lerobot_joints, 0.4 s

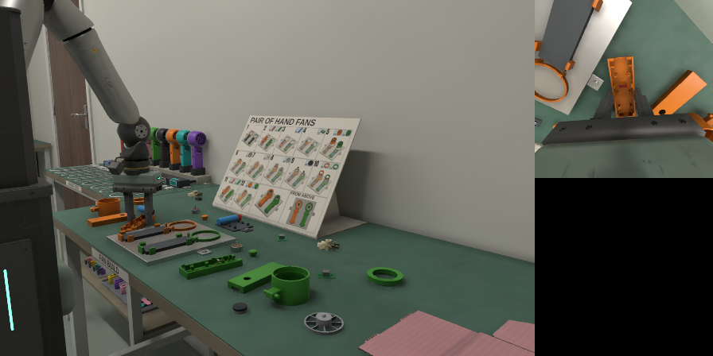R joints 51 21 -22 133 16 29 144, 160 -343 16, 0 0 -100, 76 65 0, 37. Torso joints 425. Base. Camera -834 82 304, 75 -64 -18, -65 -76 -1
{"j1.pos": 51.1, "j2.pos": 20.9, "j3.pos": -22.0, "j4.pos": 132.7, "j5.pos": 16.3, "j6.pos": 28.9, "j7.pos": 143.5, "grip.pos": 33, "t1.pos": 424.8, "forward.pos": 0.0, "left.pos": 0.0, "turn_left.pos": 0.0}

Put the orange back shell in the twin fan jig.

{"j1.pos": 51.4, "j2.pos": 18.2, "j3.pos": -21.8, "j4.pos": 132.3, "j5.pos": 13.0, "j6.pos": 31.6, "j7.pos": 145.7, "grip.pos": 24, "t1.pos": 424.8, "forward.pos": -0.2, "left.pos": 0.0, "turn_left.pos": 0.0}
